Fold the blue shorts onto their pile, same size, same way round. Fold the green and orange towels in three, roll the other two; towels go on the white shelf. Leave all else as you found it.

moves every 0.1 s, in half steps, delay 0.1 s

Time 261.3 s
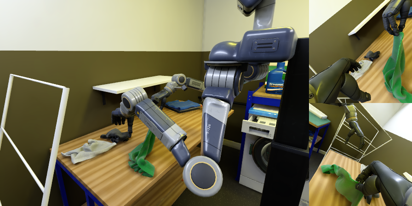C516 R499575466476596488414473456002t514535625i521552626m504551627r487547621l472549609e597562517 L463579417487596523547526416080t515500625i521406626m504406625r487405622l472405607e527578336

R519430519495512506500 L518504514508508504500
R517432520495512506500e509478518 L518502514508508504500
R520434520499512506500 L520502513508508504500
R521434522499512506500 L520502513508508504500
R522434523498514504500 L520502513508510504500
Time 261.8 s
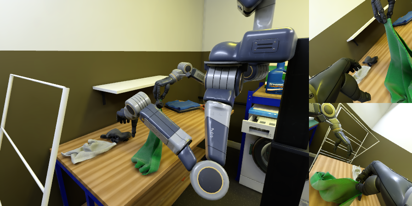C516 R503556472469594489412467467002t513535625i521552626m504551627r487547621l472549609e599556521 L468580421486594531539534415080t515500625i521406626m504406625r487405622l472405607e532583339

R523436525498514504500 L520504513507510502500e518518521
R525438527499514506500 L521504515507508502500e520522530
R527438530499514506500 L522504516507508502500e521524532
R529438533500514503500 L523502518508510504500e522526536
R531438532498512504500 L523500518508510504500e522526543
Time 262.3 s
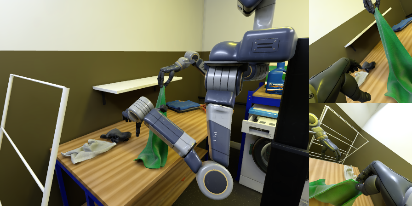C516 R509539480464593492409463479002t513535625i521552626m504551628r487547621l472549609e602548526 L473582426486591539530542414080t515500625i521406626m504406625r487405622l472405607e539589347

R532440533499512506500 L525502517507508502500e523526548
R533442535499514506500 L526504518507508502500e526524548
R533444535500514503500 L523504518507508502500e524518542
R529450533500510503500 L522502516507508502500e519512536
R525460527500508503500 L518502511506506501500e517510530
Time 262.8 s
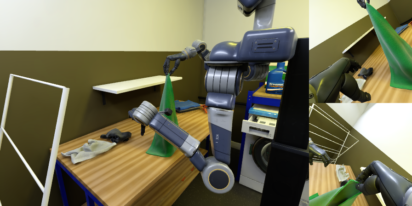C516 R517524489459591496409459491001t513535625i521552626m504552628r487547621l472549609e608541529 L479582431487588547522548415080t515500625i521406626m504406625r487405622l472405607e546595360

R519472519500506503500 L514502509504504502500e512508523
R509484508500504503500 L508500504e504504512
Le498500501
hold
hold
